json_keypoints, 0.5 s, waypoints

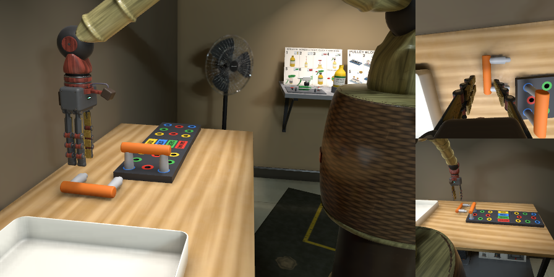R 804 225 120, 1 2 -100, 9 -100 -2, 47. Base. Camera 278 953 444, 24 -92 -31, -96 -27 3
{"arm": {"points": [802.7, 223.1, 240.2, 800.8, 258.4, 120.8, 807.1, 191.9, 119.7]}, "base": [0.0, 0.0, 0.000]}

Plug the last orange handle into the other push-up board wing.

{"arm": {"points": [802.3, 224.5, 146.7, 799.7, 249.8, 24.7, 805.6, 183.4, 29.1]}, "base": [0.0, 0.1, 0.000]}
